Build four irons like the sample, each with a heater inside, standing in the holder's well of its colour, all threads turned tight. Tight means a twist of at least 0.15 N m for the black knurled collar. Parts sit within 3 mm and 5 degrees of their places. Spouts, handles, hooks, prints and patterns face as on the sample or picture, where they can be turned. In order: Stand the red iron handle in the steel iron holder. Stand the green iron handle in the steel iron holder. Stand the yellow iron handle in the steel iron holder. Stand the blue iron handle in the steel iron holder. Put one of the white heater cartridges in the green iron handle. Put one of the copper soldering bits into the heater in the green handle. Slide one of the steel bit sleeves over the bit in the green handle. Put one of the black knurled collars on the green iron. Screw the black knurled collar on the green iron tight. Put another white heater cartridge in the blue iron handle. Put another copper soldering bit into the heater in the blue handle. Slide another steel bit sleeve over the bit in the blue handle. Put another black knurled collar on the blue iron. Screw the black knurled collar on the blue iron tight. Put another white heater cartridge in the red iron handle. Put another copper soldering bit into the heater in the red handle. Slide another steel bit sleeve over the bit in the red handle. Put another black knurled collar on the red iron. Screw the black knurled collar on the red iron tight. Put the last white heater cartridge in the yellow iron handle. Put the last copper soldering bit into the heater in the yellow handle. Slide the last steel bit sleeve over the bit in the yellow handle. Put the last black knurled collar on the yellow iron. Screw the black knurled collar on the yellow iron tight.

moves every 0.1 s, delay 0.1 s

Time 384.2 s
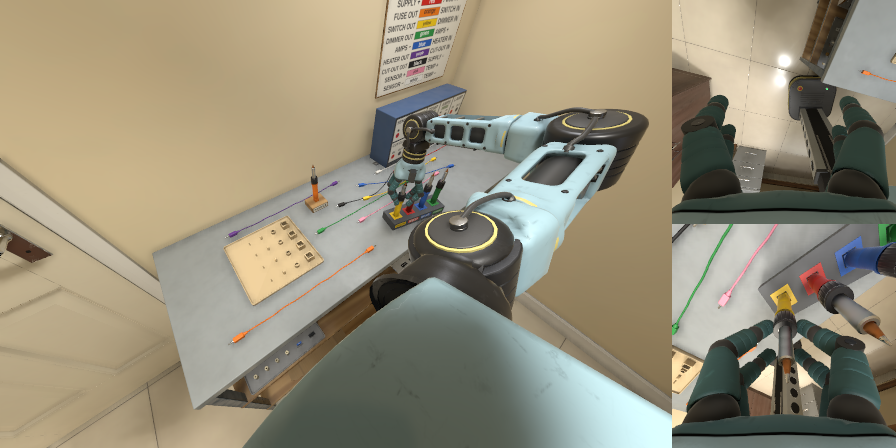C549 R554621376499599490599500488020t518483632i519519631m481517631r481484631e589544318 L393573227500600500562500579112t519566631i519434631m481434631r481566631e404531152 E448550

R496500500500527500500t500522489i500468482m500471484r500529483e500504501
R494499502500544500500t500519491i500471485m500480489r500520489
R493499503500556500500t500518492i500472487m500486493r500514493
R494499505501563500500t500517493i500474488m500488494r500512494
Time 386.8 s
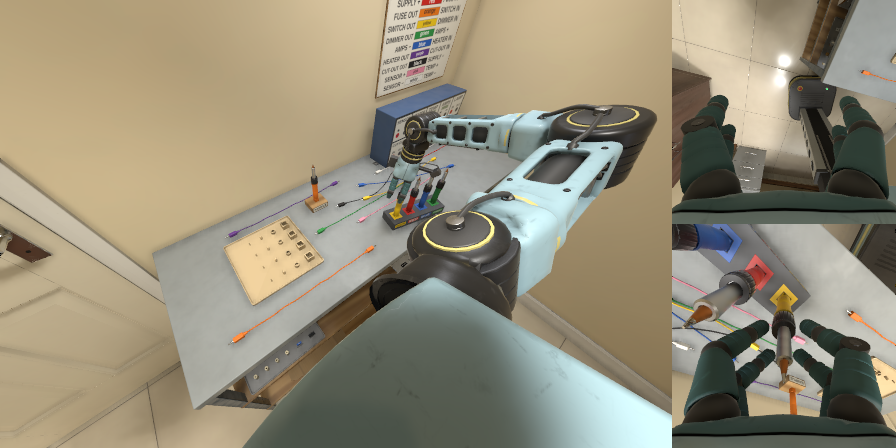C549 R550622382491600502481500402030t518477631i519524631m481520631r481480631e589542317 L393573227500600500562500579112t519566631i519434631m481434631r481566631e404531152 E448550

R500499489500436501500e501506500
R503499489500435501500
R505500490500435500500m500501500r500499500
R507500492500434500500
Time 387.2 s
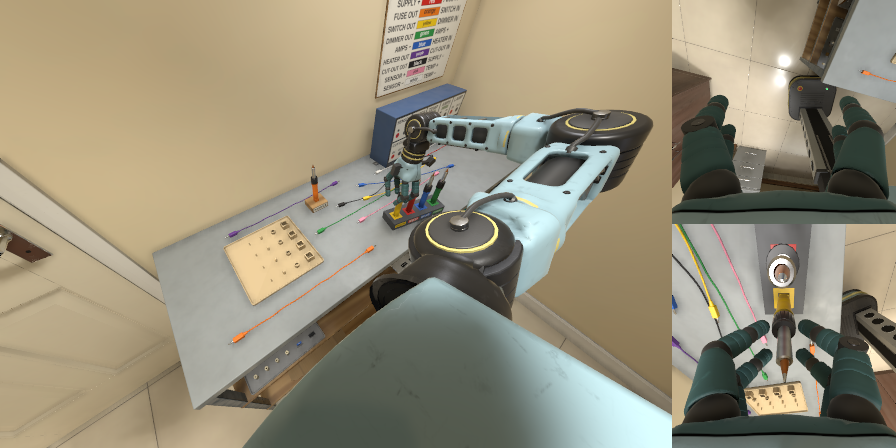C549 R551622378492599494558500419029t518478631i519522631m481522631r481478631e590544317 L393573227500600500562500579112t519566631i519434631m481434631r481566631e404531152 E448550

R507499493500436500500
R507499495500445500500e499503502
R506499496500457500500t500505500i500495500m500495500r500505500e500504501
R504499497500473500500
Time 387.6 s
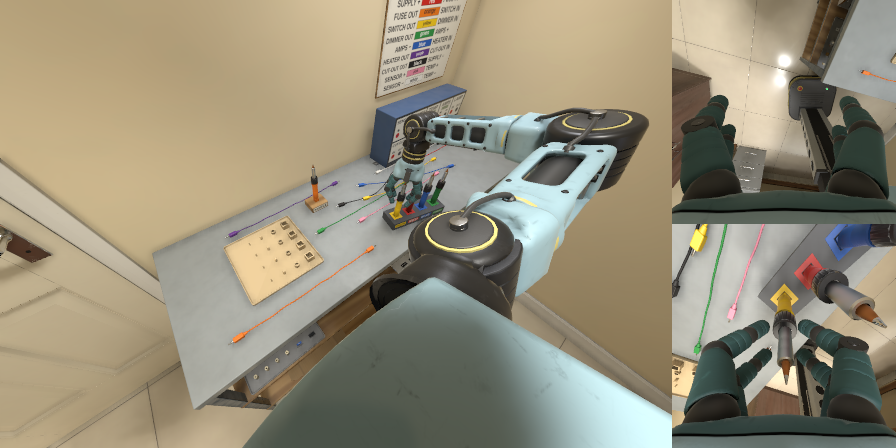C549 R553622377498599490597500476027t518479631i519522631m481522631r481479631e589544317 L393573227500600500562500579112t519566631i519434631m481434631r481566631e404531152 E448550

R503499498500486500500t500505500i500495500m500495500
R501499499t500501500i500499500m500499500r500501500
R500499499500501500500t500510496i500483493m500485494r500515494
R498499499500513500500t500520490i500468483m500471484r500529484
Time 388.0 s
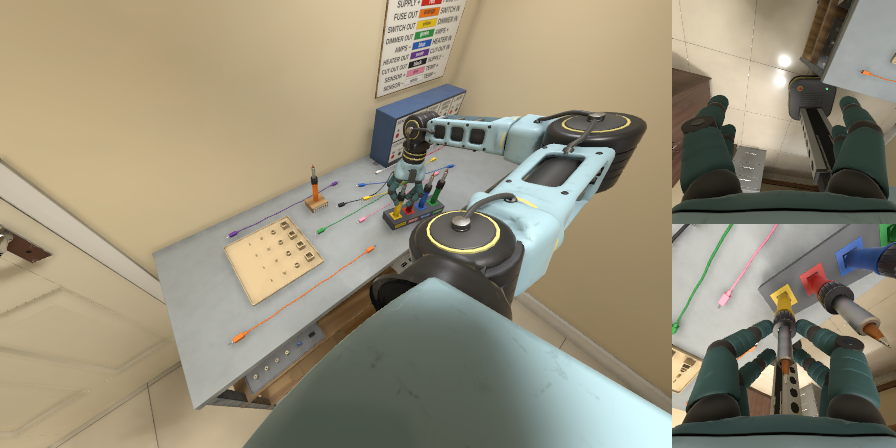C549 R554622377499599490599500488019t518483631i519518631m481515630r481485630e589545317 L393573227500600500562500579112t519566631i519434631m481434631r481566631e404531152 E448550

R496499500500527500500t500525487i500462477m500466479r500534479
R494499501500544500500t500523488i500465479m500478486r500522486
R493499503500556500500t500523489m500479487r500521487
R493499505500563500500t500522490i500465480m500480488r500520488e500500500
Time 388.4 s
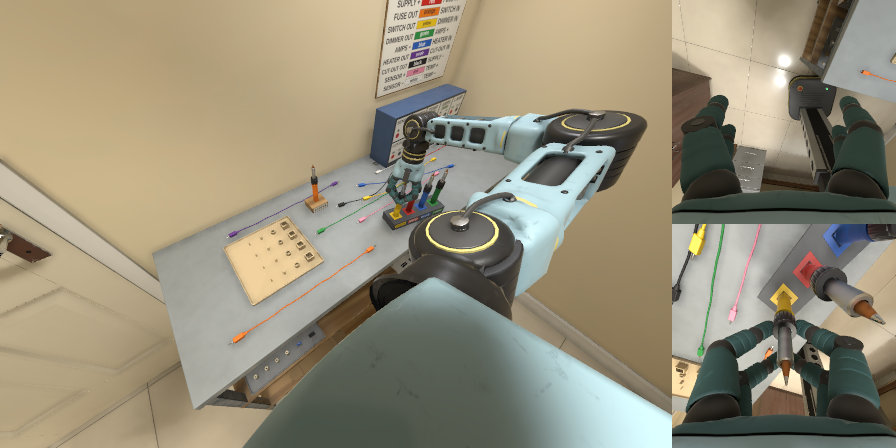C549 R552622377494599491583500444016t518485630i519517631m481505626r481495626e589544317 L393573227500600500562500579112t519566631i519434631m481434631r481566631e404531152 E448550

R494499507501566500500t500521490i500466480e502500497
R496499508501567500500i500466481m500481488r500519488e501501499
R498499508500566500500t501520491i500467482m500482489r500518489
R500499508500566500500i500468483r500518490
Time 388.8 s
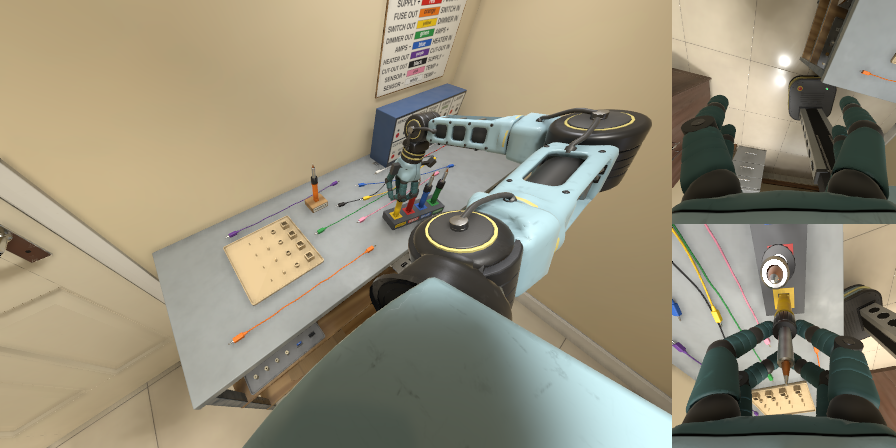C549 R550622381490599498514500401016t518484630i519517631m481505626r481495626e590544317 L393573227500600500562500579112t519566631i519434631m481434631r481566631e404531152 E448550

R502499508500565500500m500483490r500517490
R503499507500556500500t500519492i500469483
R503499505500544500500t500514494i500476489m500487493r500513493
R502499502500526500500t500505498i500491497m500495498r500505498e501501499
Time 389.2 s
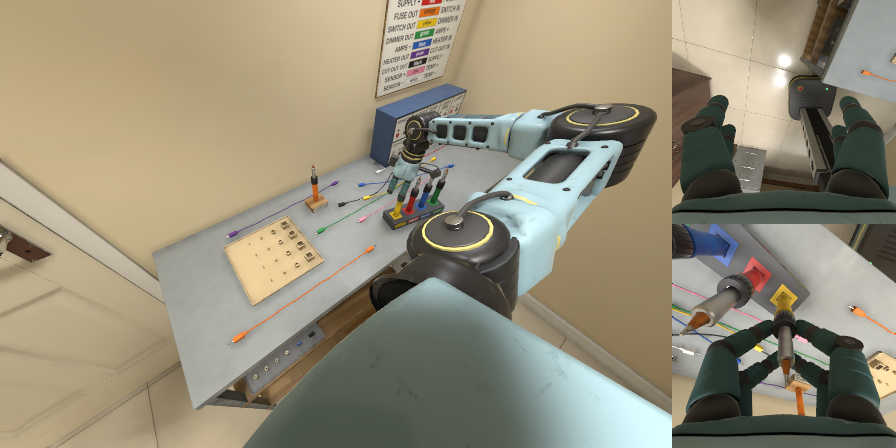C549 R551622384491600505446499416017t519484630i519517631m481505626r481495626e589542317 L393573227500600500562500579112t519566631i519434631m481434631r481566631e404531152 E448550

R501499499501510500500t500499500i500501500m500501500r500499500
Rt500497500i500503500m500503500r500497500
R500499498500497500500t500496500i500504500m500504500r500496500
R499499498500487500500
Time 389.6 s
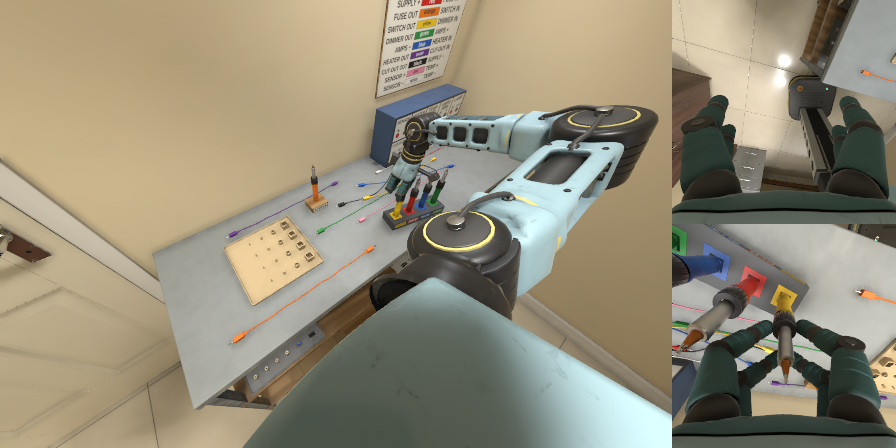C549 R551622384492599506439500421023t519481630i519520631m481508627r481492627e590542316 L393573227500600500562500579112t519566631i519434631m481434631r481566631e404531152 E448550

R498499496500474500500t500499500m500506501r500494501
R497499493500457500500t500499501m500509503r500491503
R498499491500445500500m500509503r500490503
R499499490500438500500t500499501i500501500m500508503r500492503e500505501
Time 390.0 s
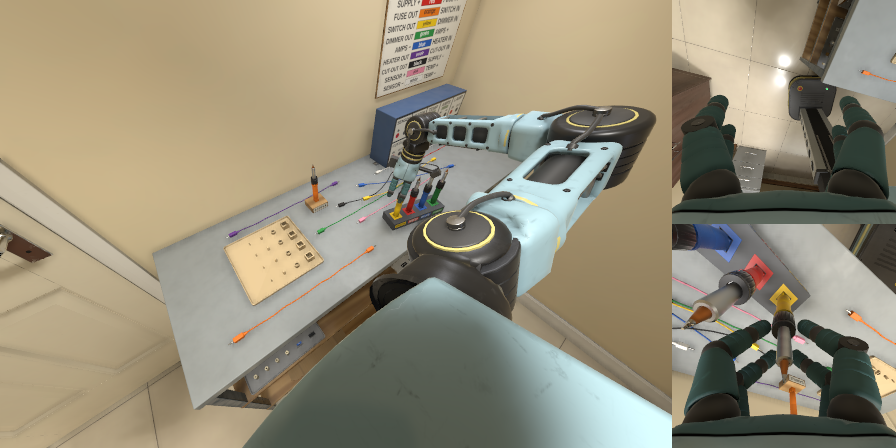C549 R550622382490600501481500402027t519479631i519522631m481516629r481484629e589543317 L393573227500600500562500579112t519566631i519434631m481434631r481566631e404531152 E448550

R501499489500436500500t500499500m500506502r500494502e500505501
R503499489500435500500e500505501
R505499490500435500500e499503502
R506499492500434500500e498502503
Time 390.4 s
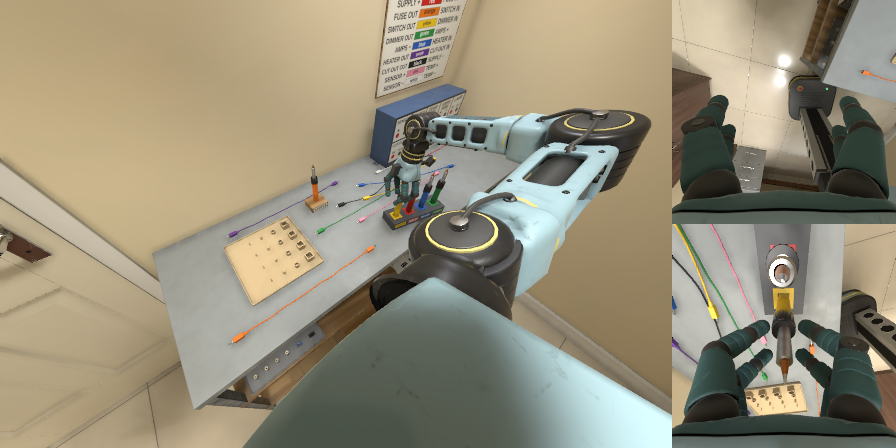C549 R551622378492600494558500419029t519478631i519523631m481522631r481478631e589544317 L393573227500600500562500579112t519566631i519434631m481434631r481566631e404531152 E448550

R507499493500436500500e499503502
R507499494500445500500
R506499496500457501500t500504500i500495500m500495500r500505500
R505499498500473500500
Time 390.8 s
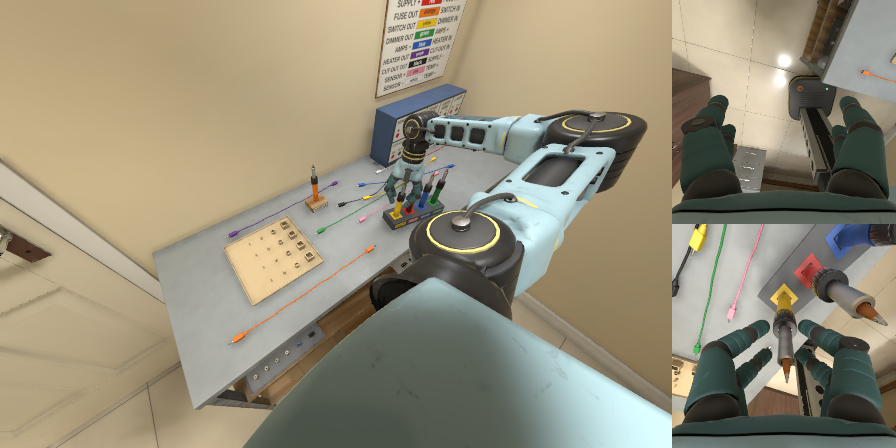C549 R553622377498599490597500476027t519479631i519522631m481521631r481479631e589545317 L393573227500600500562500579112t519566631i519434631m481434631r481566631e404531152 E448550

R503499499500486500500t500504500m500495500r500505500
Rt500504500i500495500m500496500r500504500
R500499499500501500500t500509497i500486495m500486495r500514495
R498500499500513500500t500515494i500476489m500477489r500523489
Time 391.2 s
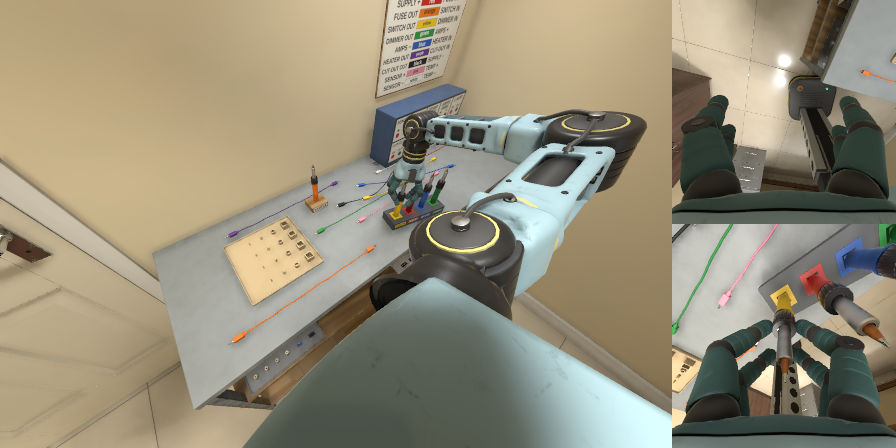C549 R554621377499599490599500488019t519482631i519518631m481514630r481486630e589545318 L393573227500600500562500579112t519566631i519434631m481434631r481566631e404531152 E448550

R496500500500527500500t500514494m500481491r500519491
R494499501500544500500t500514495i500477491
R493499503500556500500i500478491m500489495r500511495
R493499505501563500500t500515494i500476489m500488494r500512494e501501499
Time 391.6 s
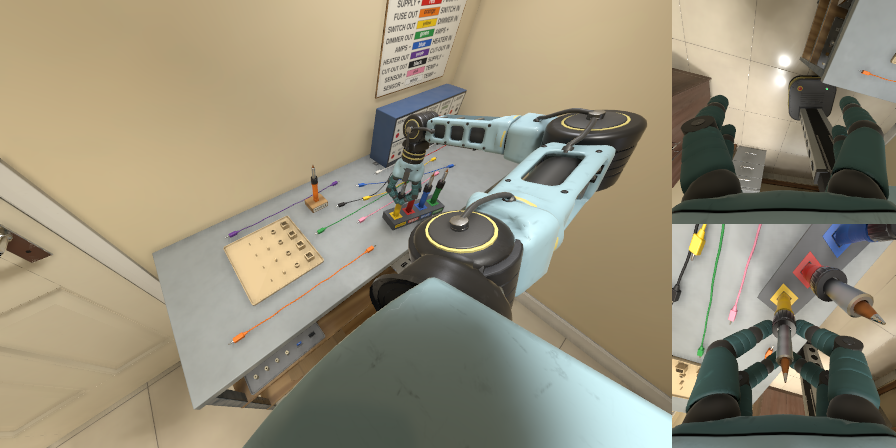C549 R552622377495599491583499444017t519483630i519517631m481506627r481494627e589544318 L393573227500600500562500579112t519566631i519434631m481434631r481566631e404531152 E448550

R495499507501566500500t500516493i500475488m500487493r500513493
R496499508500567500500t500517493i500474487m500486492r500514492
R498499508500567500500
R500499508500566500500t500516494i500474488m500486493r500514493
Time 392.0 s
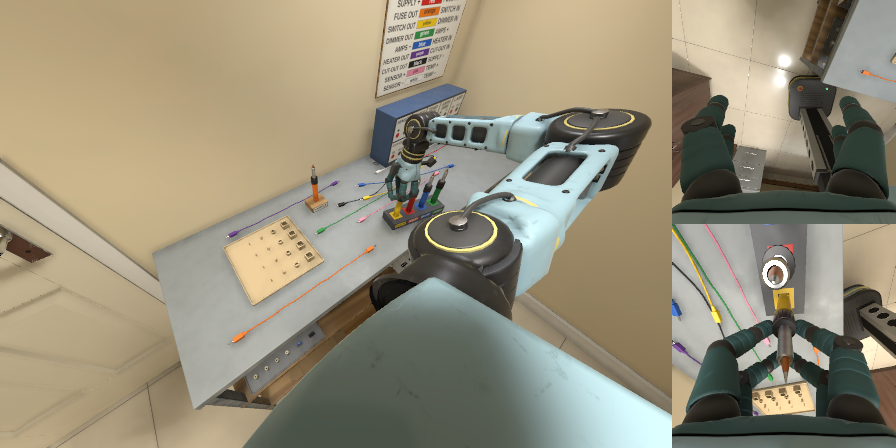C549 R550622381490599498514499401017t518484630i519517631m481505627r481495627e589543317 L393573227500600500562500579112t519566631i519434631m481434631r481566631e404531152 E448550

R502499508501564500500e501497498
R503499506501556500500t500515494i500476489m500487494r500513494e501500499
R503499504500544500500
R502499502500527500500t500514495i500478490m500489494r500511494
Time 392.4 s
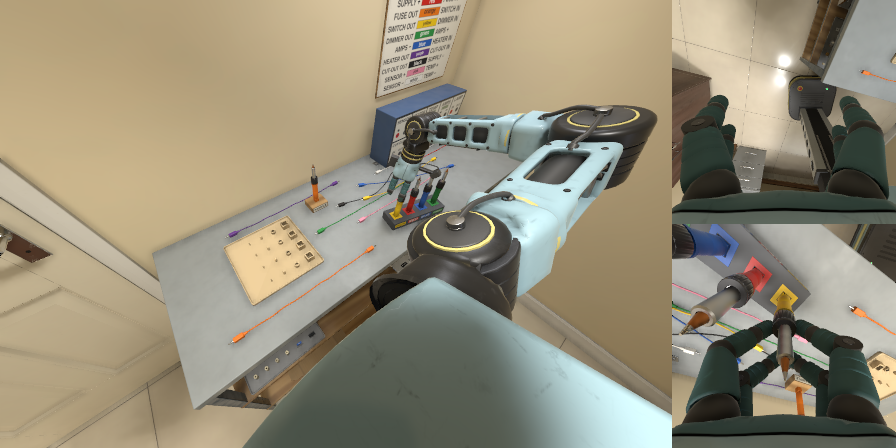C549 R551622384492600505446500416017t518484630i519517631m481505628r481494628e590543317 L393573227500600500562500579112t519566631i519434631m481434631r481566631e404531152 E448550

Rt500513495i500479491m500490495r500510495
Rt500512496i500480492m500491496r500509496
Ri500481492m500492496r500508496
Rt500511496m500493496r500507496
Rt500508497i500486495m500495497r500505497
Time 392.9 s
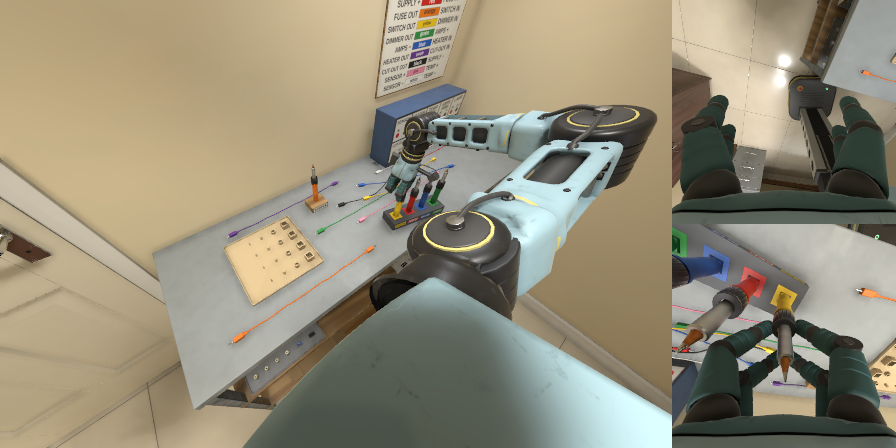C549 R551622384492600506437500422018t518483631i519517631m481506628r481494628e590542317 L393573227500600500562500579112t519566631i519434631m481434631r481566631e404531152 E448550

R501499499500499500500t500503499i500495498m500498499r500502499
R501499499500498500500t500499500i500501500m500501500r500499500
Rt500497500i500503500m500503500r500497500
R500499498500497500500t500495500i500505500m500505500r500495500
R499499497500487500500t500494500i500505500m500511502r500489502
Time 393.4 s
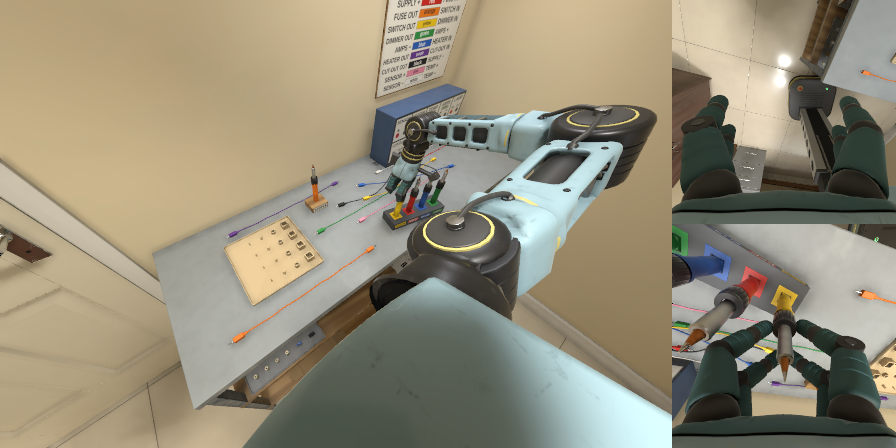C549 R551622384492600506439500421024t518480631i519520631m481509628r481491628e590542317 L393573227500600500562500579112t519566631i519434631m481434631r481566631e404531152 E448550

R498499495500474500500t500498500i500503500m500512502r500488502
R497499493500457500500i500501500m500510502r500490502
R497499491500445500500m500506502r500494502
R499499490500438500500i500499500e500505501
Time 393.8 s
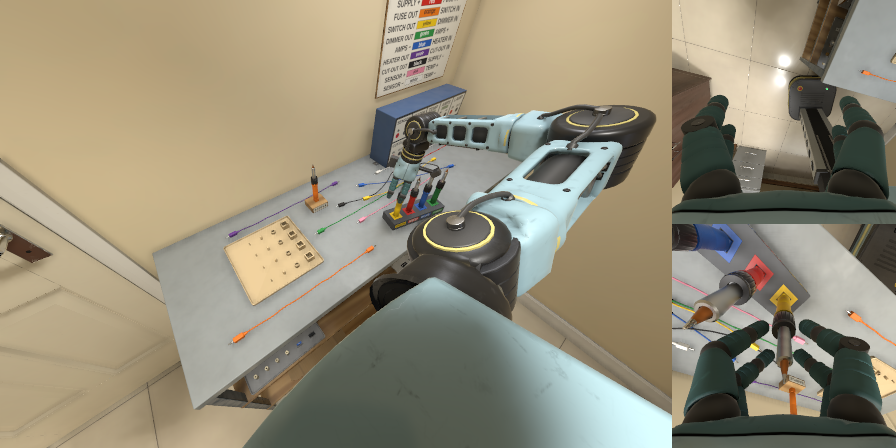C549 R550622382491600501481500402030t518477631i519523631m481520630r481480630e589543317 L393573227500600500562500579112t519566631i519434631m481434631r481566631e404531152 E448550

R501499489500436501500m500502501r500498501e501506500
R503499489500435501500e500505501
R505500490500435500500e499503502
R506499492500435500500e499503502
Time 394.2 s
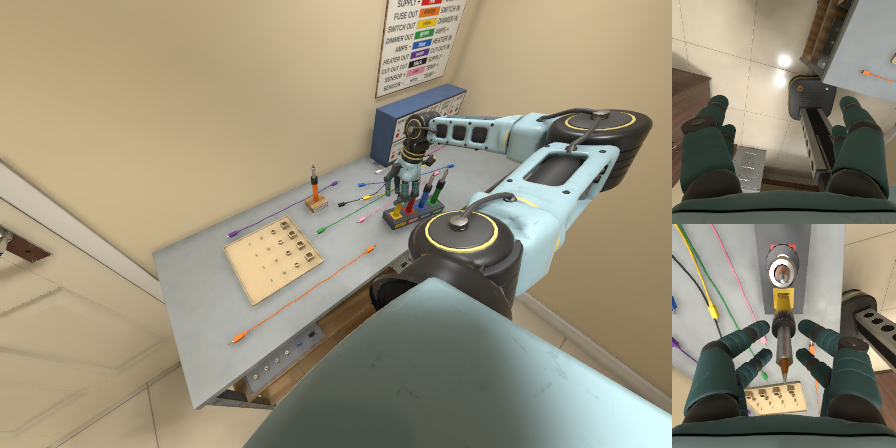C549 R551621378492599494558500419029t518478631i519522631m481522631r481478631e589544317 L393573227500600500562500579112t519566631i519434631m481434631r481566631e404531152 E448550

R507499493500436500500
R507499495500445500500
R506499496500457500500t500504500i500495500m500495500r500505500
R504499498500473500500
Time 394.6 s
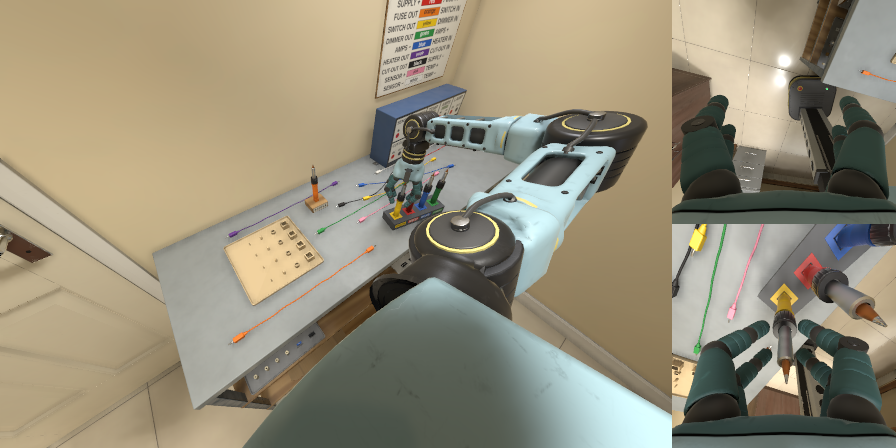C549 R553622377498599490597500476027t518478631i519522631m481521631r481479631e589544317 L393573227500600500562500579112t519566631i519434631m481434631r481566631e404531152 E448550

R503499498500486500500t500504500i500495500m500495500r500505500
Rt500504500i500496500m500496500r500504500
R500499499500501500500t500504498i500492497m500492497r500508497
R498500499500513500500t500515494i500475489m500477489r500523489
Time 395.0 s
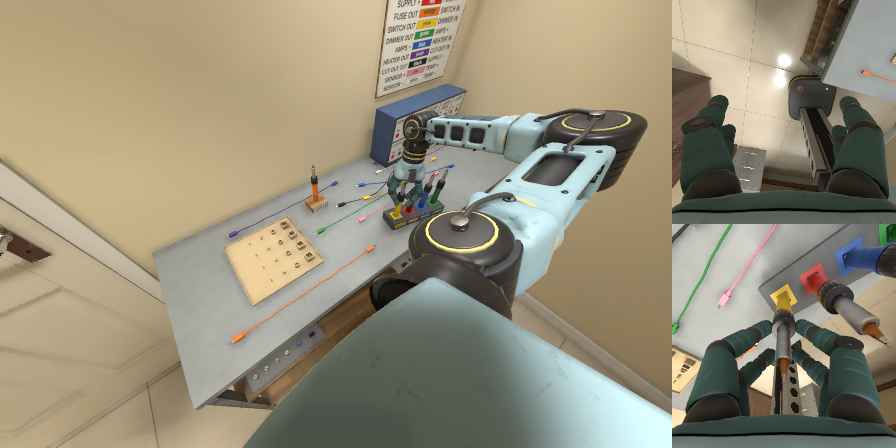C549 R554621376499599490599500488020t518482631i519518631m481515631r481485631e589544318 L393573227500600500562500579112t519566631i519434631m481434631r481566631e404531152 E448550

R496500500500526500500t500523488i500463478m500467479r500533479
R494499501500543500500t500523489i500464478e501502499
R493499503501556500500t501523489m500477485r500523485
R493499505501564500500t501522490i500466480m500478486r500522486
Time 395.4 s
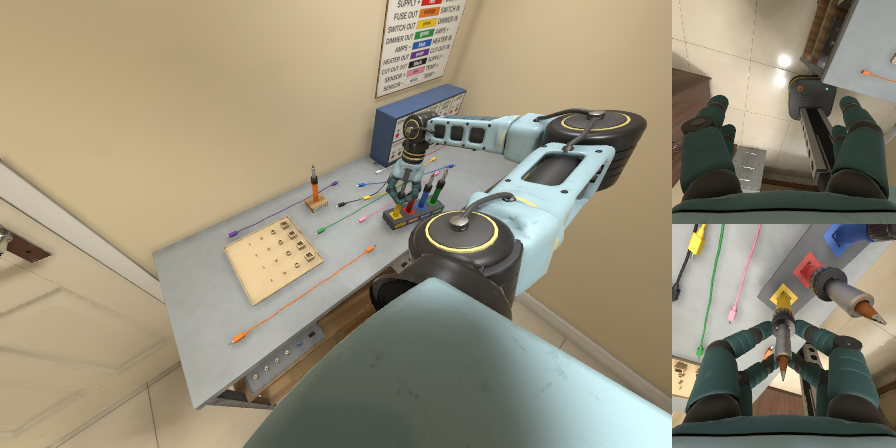C549 R552622377495599491583500444016t518484629i519516630m481505626r481495626e589544317 L393573227500600500562500579112t519566631i519434631m481434631r481566631e404531152 E448550

R494499507500566500500
R496499508500567500500
R498499508500566500500t500521491i500467481m500479487r500521487e501498498
R500499508501566500500e502499497
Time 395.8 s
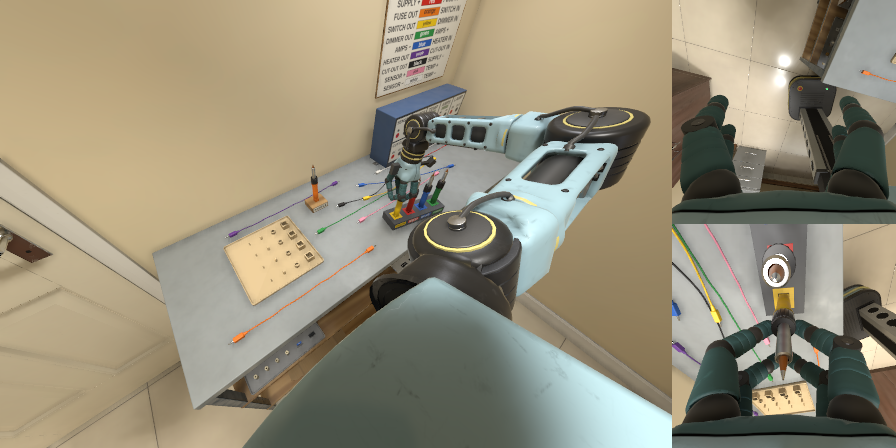C549 R550622380490600498515499401016t519484629i519516630m481505626r481495626e589543317 L393573227500600500562500579112t519566631i519434631m481434631r481566631e404531152 E448550

R502499508501565500500e501498498
R503499507500556500500t500520491i500468482m500480488r500520488e500499500
R503499505500544500500t500515494i500476488m500485492r500515492
R502499502500526500500t500505498i500491497m500495497r500505497
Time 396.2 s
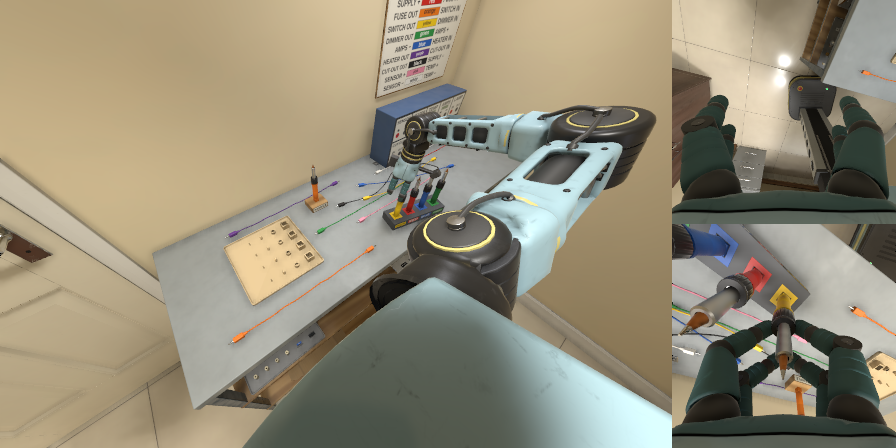C549 R551622384492600505446500416016t519484630i519516630m481505627r481495627e589543317 L393573227500600500562500579112t519566631i519434631m481434631r481566631e404531152 E448550

R501499500500510500500t500499500i500501500m500501500r500499500
Rt500497500i500503500m500503500r500497500
R500499498500497500500t500496500i500504500m500504500r500496500
R499499497500487500500
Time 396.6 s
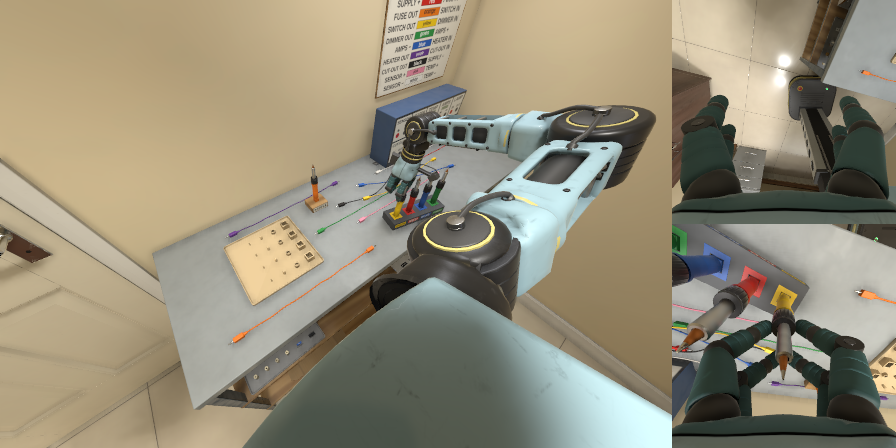C549 R551622384492600505439499420023t518480630i519519631m481508627r481492627e589543317 L393573227500600500562500579112t519566631i519434631m481434631r481566631e404531152 E448550

R498499495500474500500m500504500r500496500
R498499493500457500500i500502500m500508502r500492502
R498499491500445500500t500500501m500510503r500490503
R499499490500438500500t500499501m500509503r500491503e501504499
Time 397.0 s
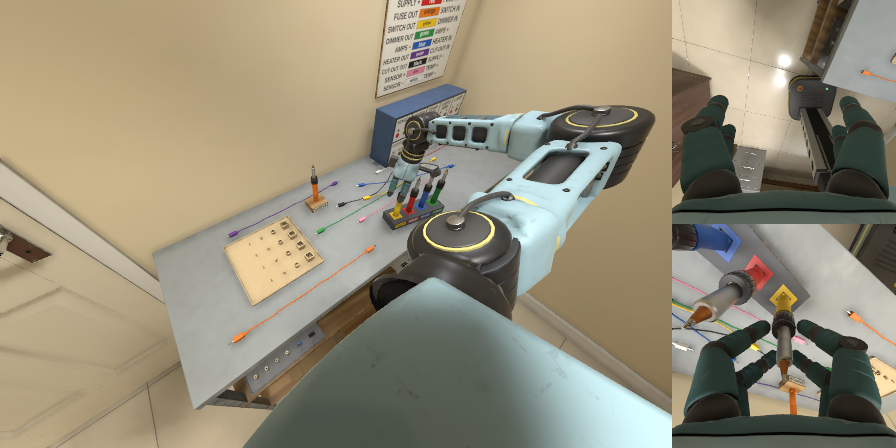C549 R550622382491600501481499402027t518479630i519522631m481515629r481485629e589543317 L393573227500600500562500579112t519566631i519434631m481434631r481566631e404531152 E448550

R501499489500436501500m500506502r500494502e501506500
R503499490500435501500m500504501r500496501
R505499490500435500500
R506499491500435500500r500498501
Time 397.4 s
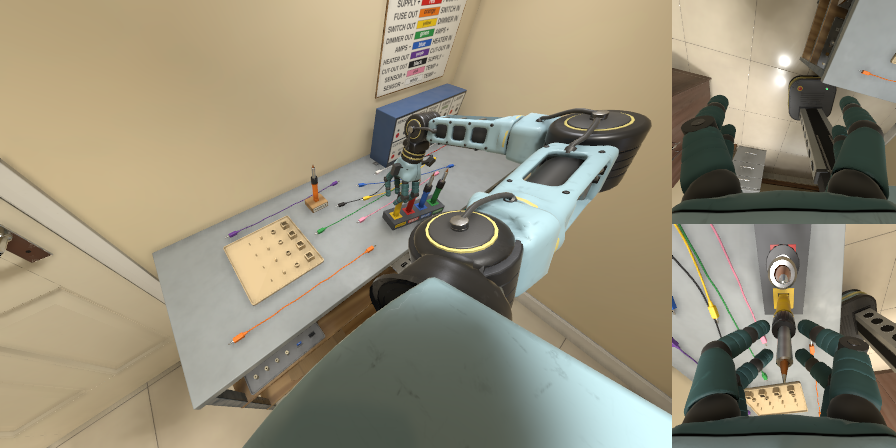C549 R551622378492599494558500419028t518478631i519522631m481521630r481479630e589544317 L393573227500600500562500579112t519566631i519434631m481434631r481566631e404531152 E448550

R507499493500436500500
R507499495500445500500
R506499497500457500500t500504500i500495500m500496500r500505500e501503499
R504499497500473500500m500496501
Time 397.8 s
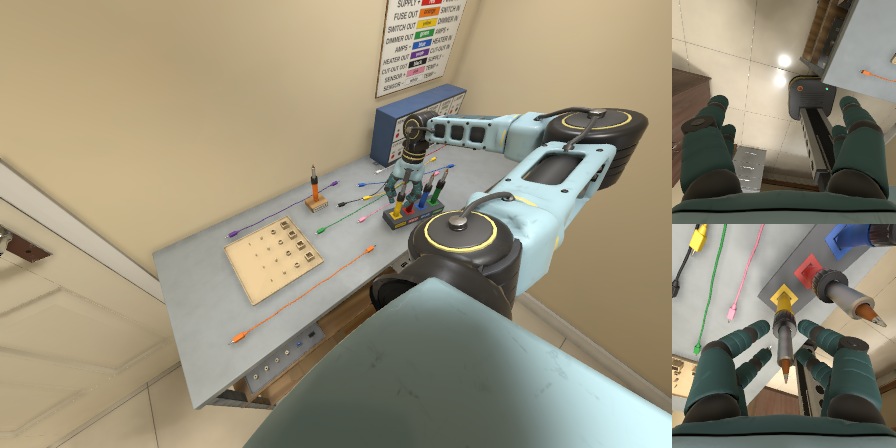C549 R553621377498599490597500476027t518479631i519521631m481521631r481478631e589544318 L393573227500600500562500579112t519566631i519434631m481434631r481566631e404531152 E448550

R502500498500486500500t500504500r500505500
Rt500504500i500496500m500496500r500504500
R500499499500501500500t500505498i500492497m500492497r500508497
R499499500500513500500t500515494i500475489m500477489r500523489
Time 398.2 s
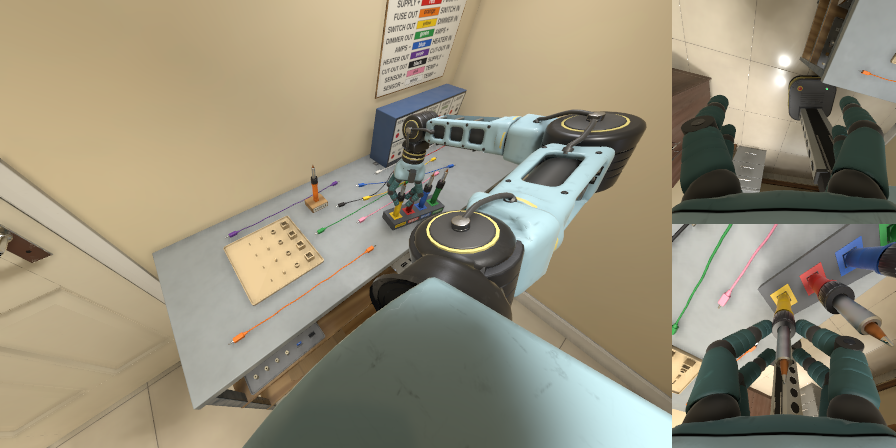C549 R554622376499599490599499488020t518482631i519518631m481516631r481485631e589545318 L393573227500600500562500579112t519566631i519434631m481434631r481566631e404531152 E448550

R497499500500527500500t500524488i500463478m500466479r500534479
R494499501500543500500t500523488i500464478m500473482r500527482
R493499503501556500500i500465479m500478486r500522486
R493499505501563500500t500522490i500466481m500480488r500520488e501501499
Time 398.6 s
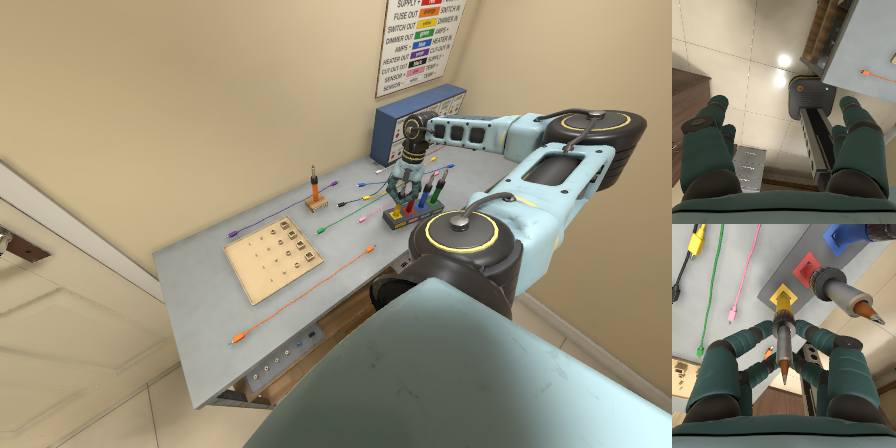C549 R552622377495599491583499444016t518484630i519516631m481505626r481495626e589544317 L393573227500600500562500579112t519566631i519434631m481434631r481566631e404531152 E448550

R494499507501566500500t500521491i500467482m500481489
R496499508500566500500r500519489
R498499508500567500500t500520491i500468482m500482489r500518489
R500499509501567500500t500519492i500469484m500482490r500517490
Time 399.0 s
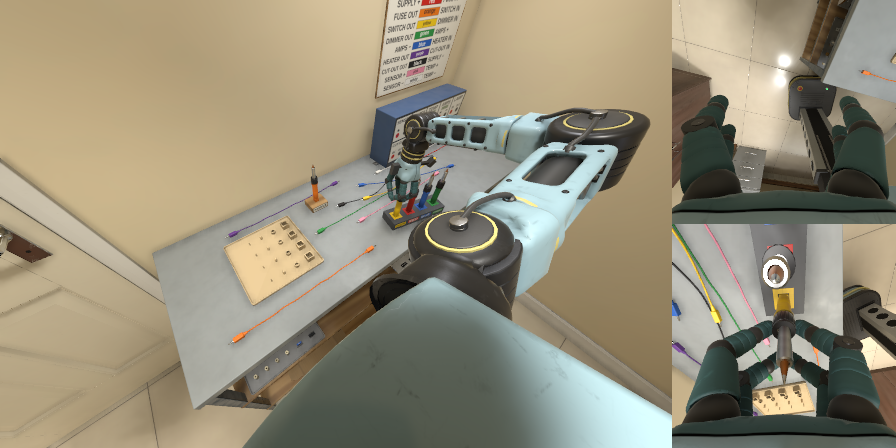C549 R550622381490600498515499401016t518484630i519516631m481506627r481495626e589543317 L393573227500600500562500579112t519566631i519434631m481434631r481566631e404531152 E448550

R502499508501565500500i500470485m500483491r500516491e501497498
R503499506501556500500t500518492i500471485m500484491e500499500
R503499504500544500500t500518493r500515492e500500500
R502499502500526500500t500517493i500472486m500486492r500514492
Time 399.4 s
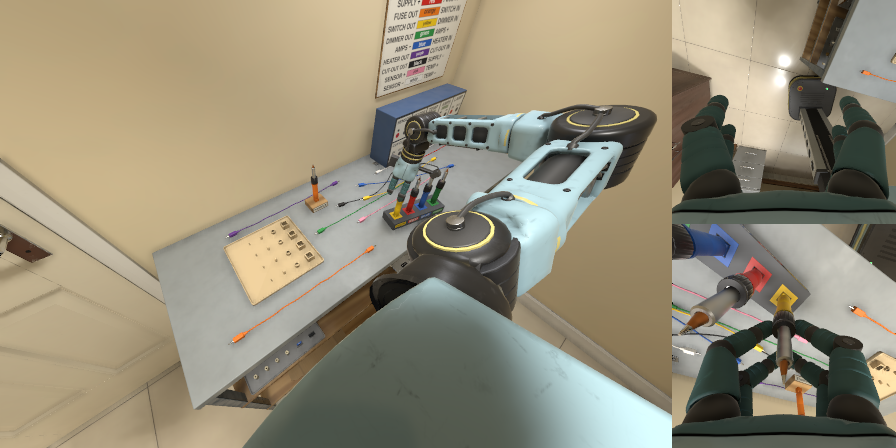C549 R551622384492600505446500416017t518484630i519517631m481506627r481495627e589542317 L393573227500600500562500579112t519566631i519434631m481434631r481566631e404531152 E448550

R501499501500512500500i500473486
Rt501516494i500474487m500487493r500513493
hold
Ri500474488
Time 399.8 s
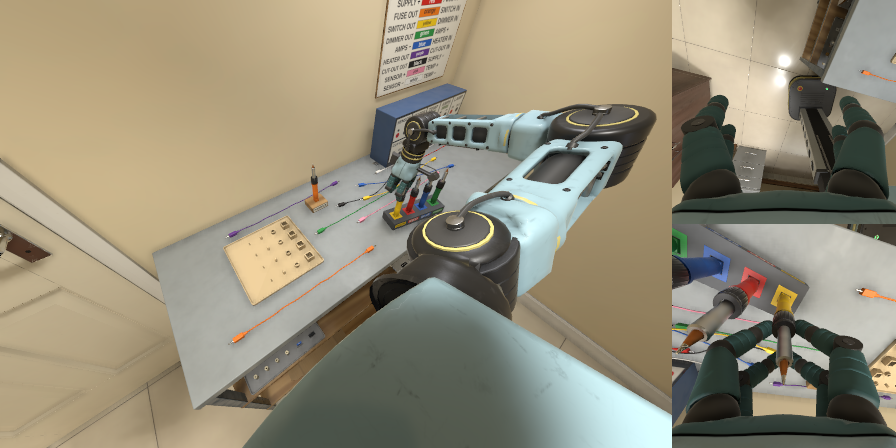C549 R551622384492600506437500422017t519484630i519517631m481506627r481495627e589542317 L393573227500600500562500579112t519566631i519434631m481434631r481566631e404531152 E448550

Rt500512496i500480492m500491495r500510495
R500499498500499500500t500504499i500493498m500497499r500503499
R500499498500498500500t500499500i500501500m500501500r500499500
Rt500497500i500503500m500503500r500497500
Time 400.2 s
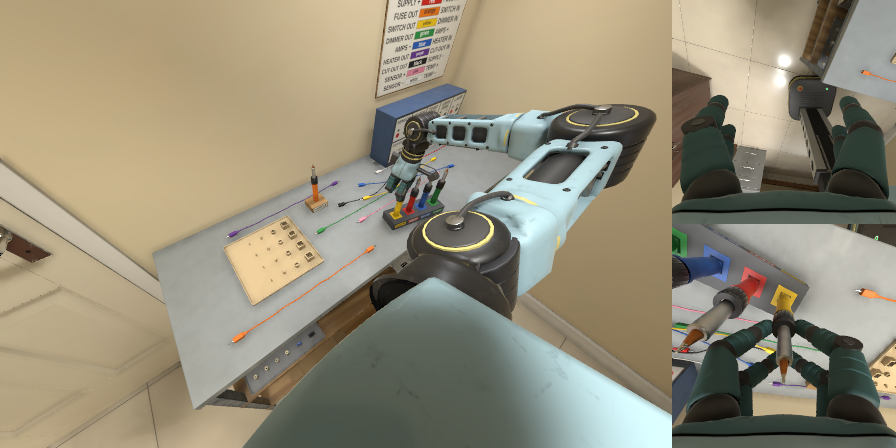C549 R551622384492600506438500421019t519482631i519518631m481507627r481494627e589542317 L393573227500600500562500579112t519566631i519434631m481434631r481566631e404531152 E448550

R500499498500497500500t500495500i500505500m500504500r500495500
R500499497500487500500
R499499496500474500500t500499500i500502500m500507501r500493501
R498499493500457500500m500509502r500491502
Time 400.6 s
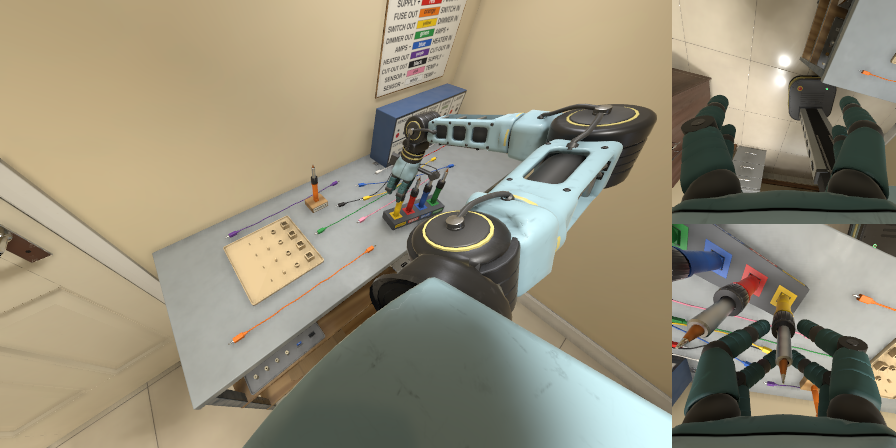C549 R551621383492600504451500413028t519478631i519522631m481511628r481489628e589542317 L393573227500600500562500579112t519566631i519434631m481434631r481566631e404531152 E448550

R497499491500445501500t499500500m500509503r500491503
R499499489500438501500m500507503r500492503e501505500
R501499489500435501500m500505502e501506500
R503499490500435500500t500499500e500505501
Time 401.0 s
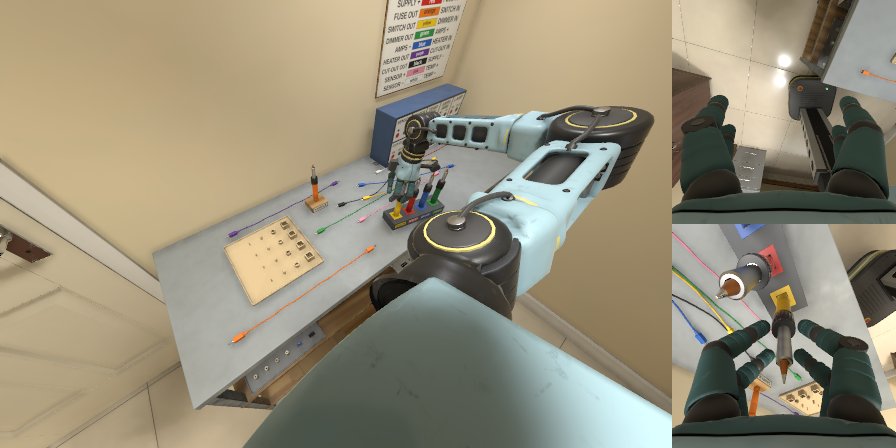C549 R550622380490599497521500402028t518478631i519522631m481520631r481479631e590544317 L393573227500600500562500579112t519566631i519434631m481434631r481566631e404531152 E448550

R504499491500435500500r500498500e499504502
R506499492500435500500i500501500
R507499493500436500500m500501500
R507499494500445501500
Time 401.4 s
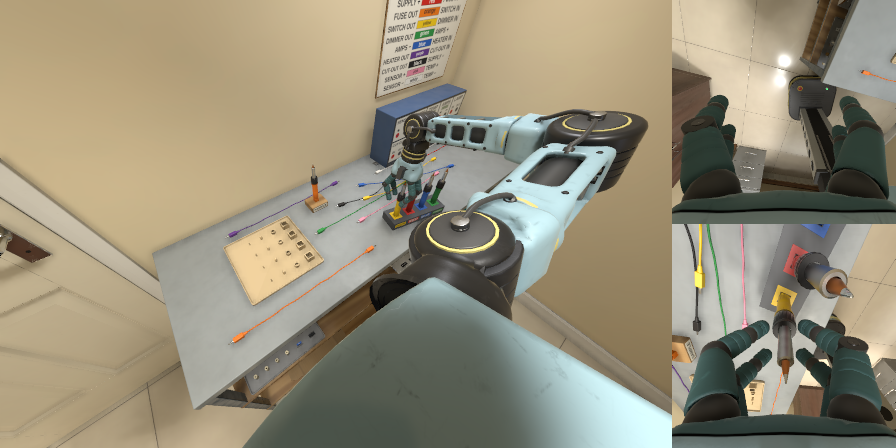C549 R552621377495599491586499449029t518477631i519523631m481522631r481478631e589544317 L393573227500600500562500579112t519566631i519434631m481434631r481566631e404531152 E448550

R506499496500457501500t500504500i500495500m500495500r500505500
R505499498500473500500m500495500
R503499499500486500500t500504500i500495500m500495500
Rt500504500i500495500m500496500r500504500
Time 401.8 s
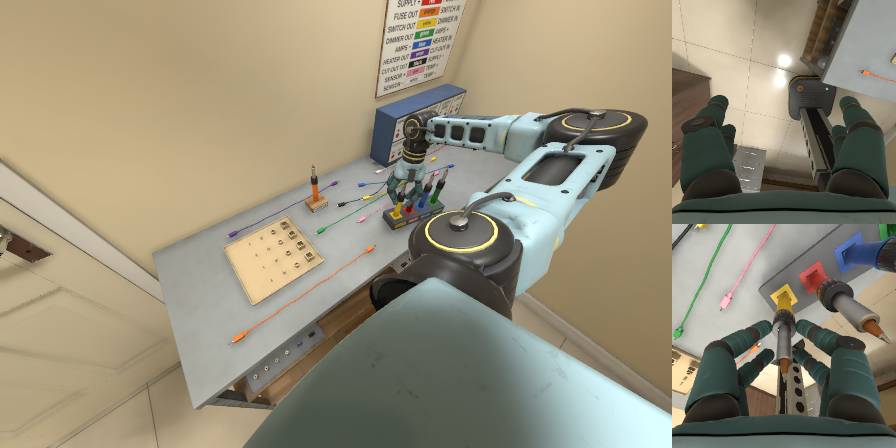C549 R554621377499599490599500487022t518481631i519519631m481518631r481482631e589544318 L393573227500600500562500579112t519566631i519434631m481434631r481566631e404531152 E448550

R500500499500501500500t500504499i500492498m500493498r500507498
R498500499500513500500t500515494i500476489m500478490r500522490
R496500500500527500500t500524488i500464478m500466479r500533480
R494499501501543500500m500472482e501501499
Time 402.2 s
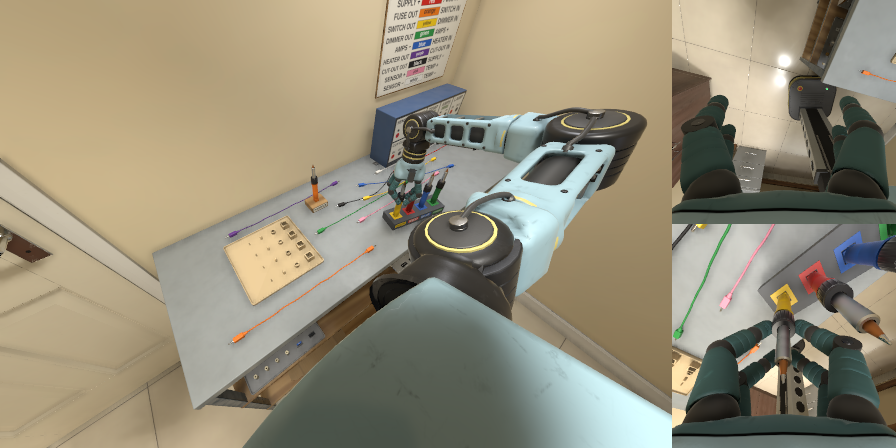C549 R553622377497599490597500474017t518483630i519516631m481505627r481494626e589544318 L393573227500600500562500579112t519566631i519434631m481434631r481566631e404531152 E448550

R493499503501556500500i500466480m500479486r500521487e502502498
R493499504500563500500t501521491i500467482m500480488r500520489e501501499
R494499506500566500500t501520491i500468483m500481489r500519489e500499500
R496499508500567500500i500469484m500482490r500518490e501498498
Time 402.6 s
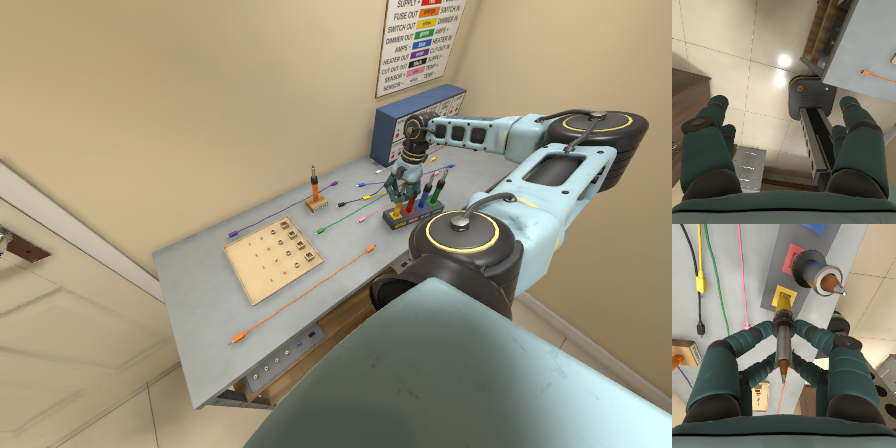C549 R551622379492599494554499416016t519484630i519516631m481505627r481495627e589544317 L393573227500600500562500579112t519566631i519434631m481434631r481566631e404531152 E448550

R498499509501567500500t500519492i500470484m500483490r500517490
R500499509501566500500t500518493i500471485m500484491r500516491
R502499508500564500500t500517493i500472486m500485491r500515492
R503499506500556500500i500473486r500514492
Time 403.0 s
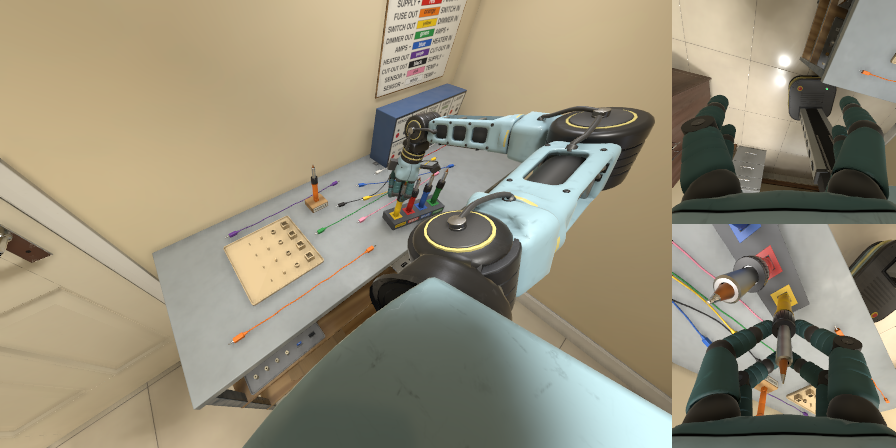C549 R550622382490600502474500403017t519483630i519516631m481505627r481494627e589543317 L393573227500600500562500579112t519566631i519434631m481434631r481566631e404531152 E448550

R503499504500544500500t500513495i500479491m500489494r500511494e500499500
R502499502500526500500t500504498i500493497m500496498r500504498
R501499500500510500500t500499500i500501500m500501500r500499500
Rt500497500i500503500m500503500r500497500
